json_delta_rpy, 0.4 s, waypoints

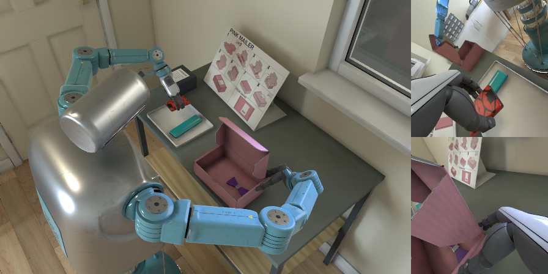R 531 -187 80, -56 55 -62, 82 46 -35, 89, tips 15 -5 124, 21 98 126, 4 99 125. L 505 342 96, 17 0 -99, 5 100 1, 54, tips 15 -12 124, 21 -81 125, 4 -81 125. Base. Camera -104 -682 1173, 41 54 -74, 79 -61 0

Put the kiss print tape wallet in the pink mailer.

{"right": {"position": {"x": -0.2, "y": 0.1, "z": -0.3}, "thumb": {"thumb_x": 0.0, "thumb_y": 0.8, "thumb_z": 0.6}, "index": {"index_x": 0.3, "index_y": 2.9, "index_z": -1.1}, "middle": {"middle_x": -0.1, "middle_y": 0.4, "middle_z": 0.0}}, "left": {"position": {"x": -46.9, "y": -105.6, "z": 6.1}, "rotation": {"roll": 0.0, "pitch": 0.0, "yaw": 27.2}, "grip": 0.41, "thumb": {"thumb_x": 0.5, "thumb_y": -9.9, "thumb_z": -1.1}, "index": {"index_x": -0.2, "index_y": 7.6, "index_z": -0.6}, "middle": {"middle_x": 0.0, "middle_y": 4.4, "middle_z": -0.6}}}
